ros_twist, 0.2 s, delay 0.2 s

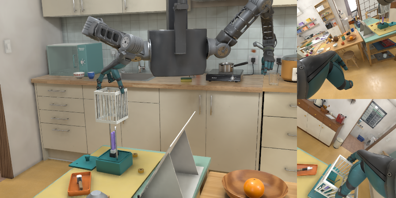R 517 -377 375, 0 0 -100, -48 -88 0, 96, tips 16 -10 124, 23 107 124, 7 105 126, -10 43 56. L -17 546 332, -2 -17 -98, -99 17 0, 23, tips 15 -20 124, 15 -73 125, 7 -43 74, -10 -40 66. Base. Camera 1837 -310 644, -97 7 -23, 8 100 -3

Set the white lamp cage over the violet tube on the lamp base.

right_twist: {linear: {x: 0.001, y: -0.004, z: -0.050}, angular: {x: 0.02, y: 0.06, z: 0.00}}
right_gripper: {position: 0.087}
right_thumb: {thumb_x: 0.000, thumb_y: 0.000, thumb_z: 0.000}
right_index: {index_x: 0.000, index_y: 0.000, index_z: 0.000}
right_middle: {middle_x: 0.000, middle_y: 0.000, middle_z: 0.000}
right_ring: {ring_x: 0.000, ring_y: 0.000, ring_z: 0.000}
left_twist: {linear: {x: 0.000, y: 0.000, z: 0.000}, angular: {x: 0.00, y: 0.00, z: 0.00}}
left_gripper: {position: 0.023}
left_thumb: {thumb_x: 0.000, thumb_y: 0.000, thumb_z: 0.000}
left_index: {index_x: 0.000, index_y: 0.000, index_z: 0.000}
left_middle: {middle_x: 0.000, middle_y: 0.000, middle_z: 0.000}
left_ring: {ring_x: 0.000, ring_y: 0.000, ring_z: 0.000}
cmd_vel: {linear: {x: 0.000, y: 0.000}, angular: {z: 0.00}}
